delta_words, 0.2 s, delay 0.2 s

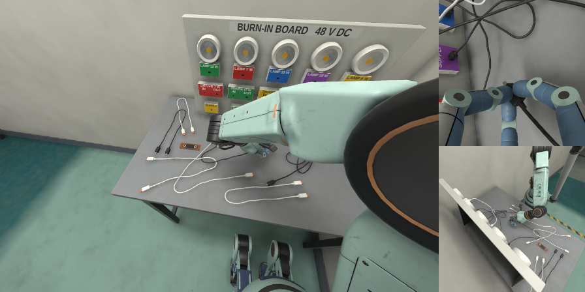R 181 457 344, 70 65 30, -60 76 -24, 6, tips 0 -8 142, 12 3 143, -12 3 144. Base. Head 10 54. Camera 1324, 0 80 59, 100 0 0

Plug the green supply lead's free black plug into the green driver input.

R left 41 up 57 away 33 ccw 15 close 6t500505497i483495490m517495490 B500500500
